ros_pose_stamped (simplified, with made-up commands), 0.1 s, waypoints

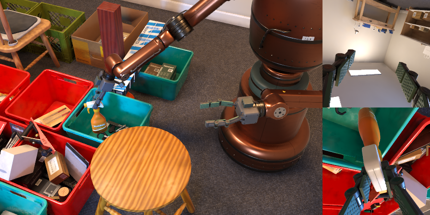R 454 -848 426, 31 -36 -88, 76 64 0, 23. L 637 -217 783, 50 -86 0, 86 50 0, 82. Camera 1554 -28 1776, -64 -26 -72, -38 93 0
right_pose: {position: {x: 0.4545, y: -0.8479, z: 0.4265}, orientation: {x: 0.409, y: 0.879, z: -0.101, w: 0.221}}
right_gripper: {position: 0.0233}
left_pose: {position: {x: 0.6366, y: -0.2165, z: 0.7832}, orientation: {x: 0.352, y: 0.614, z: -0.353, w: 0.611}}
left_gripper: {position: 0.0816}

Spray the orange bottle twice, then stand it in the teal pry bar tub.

right_pose: {position: {x: 0.4543, y: -0.8472, z: 0.4228}, orientation: {x: 0.409, y: 0.879, z: -0.101, w: 0.221}}
right_gripper: {position: 0.0126}
left_pose: {position: {x: 0.6369, y: -0.2169, z: 0.7778}, orientation: {x: 0.358, y: 0.611, z: -0.353, w: 0.612}}
